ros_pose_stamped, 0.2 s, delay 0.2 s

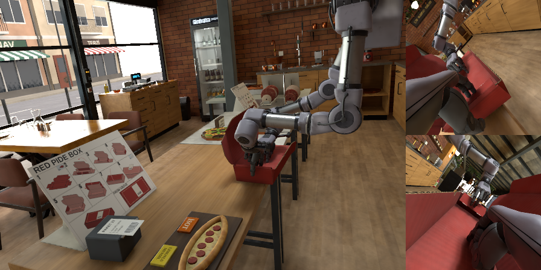R 412 -11 811, 1 48 -88, 3 88 48, 0, tips 21 44 80, 21 51 126, 5 43 74, -11 40 66, -27 37 59. L 384 206 857, 15 -3 -99, -5 100 -4, 56, tips 15 -15 124, 24 -85 125, 5 -85 125, -11 -40 66, -27 -38 60. Base. Camera -37 1245 1339, 51 -81 -27, -86 -50 -11
right_pose: {position: {x: 0.4123, y: -0.0113, z: 0.8112}, orientation: {x: -0.016, y: -0.968, z: -0.249, w: 0.000}}
right_gripper: {position: 0.0000}
right_thumb: {thumb_x: 0.0212, thumb_y: 0.0437, thumb_z: 0.0804}
right_index: {index_x: 0.0207, index_y: 0.0509, index_z: 0.1257}
right_middle: {middle_x: 0.0050, middle_y: 0.0434, middle_z: 0.0742}
right_ring: {ring_x: -0.0113, ring_y: 0.0398, ring_z: 0.0663}
right_little: {little_x: -0.0270, little_y: 0.0373, little_z: 0.0595}
left_pose: {position: {x: 0.3838, y: 0.2059, z: 0.8575}, orientation: {x: -0.026, y: 0.997, z: -0.017, w: 0.074}}
left_gripper: {position: 0.0557}
left_thumb: {thumb_x: 0.0146, thumb_y: -0.0146, thumb_z: 0.1240}
left_index: {index_x: 0.0240, index_y: -0.0854, index_z: 0.1252}
left_middle: {middle_x: 0.0050, middle_y: -0.0850, middle_z: 0.1249}
left_ring: {ring_x: -0.0113, ring_y: -0.0400, ring_z: 0.0663}
left_little: {little_x: -0.0271, little_y: -0.0379, little_z: 0.0598}
base: {forward: 0.0000, left: 0.0000, turn_left: 0.000}

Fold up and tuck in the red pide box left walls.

right_pose: {position: {x: 0.4065, y: -0.0137, z: 0.7965}, orientation: {x: -0.017, y: -0.972, z: -0.236, w: -0.002}}
right_thumb: {thumb_x: 0.0212, thumb_y: 0.0438, thumb_z: 0.0802}
right_index: {index_x: 0.0197, index_y: 0.0400, index_z: 0.1207}
right_middle: {middle_x: 0.0050, middle_y: 0.0438, middle_z: 0.0743}
right_ring: {ring_x: -0.0111, ring_y: 0.0399, ring_z: 0.0665}
right_little: {little_x: -0.0269, little_y: 0.0373, little_z: 0.0594}
left_pose: {position: {x: 0.3802, y: 0.2128, z: 0.8477}, orientation: {x: -0.029, y: 0.997, z: 0.001, w: 0.070}}
left_gripper: {position: 0.0380}
left_thumb: {thumb_x: 0.0148, thumb_y: -0.0147, thumb_z: 0.1241}
left_index: {index_x: 0.0219, index_y: -0.0674, index_z: 0.1243}
left_middle: {middle_x: 0.0050, middle_y: -0.0697, middle_z: 0.1248}
left_ring: {ring_x: -0.0113, ring_y: -0.0408, ring_z: 0.0658}
left_little: {little_x: -0.0271, little_y: -0.0378, little_z: 0.0598}
base: {forward: 0.0000, left: 0.0002, turn_left: 0.000}
